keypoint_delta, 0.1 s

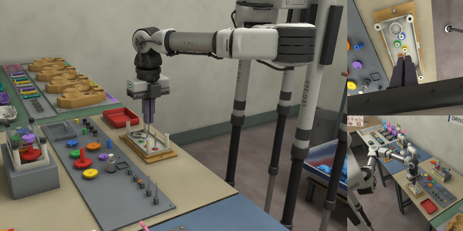R -62 374 891, 0 100 0, 85 0 52, 2. Base. Camera 457, 1 38 93, 100 -3 0

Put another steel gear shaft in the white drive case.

R500514500504500502496500498
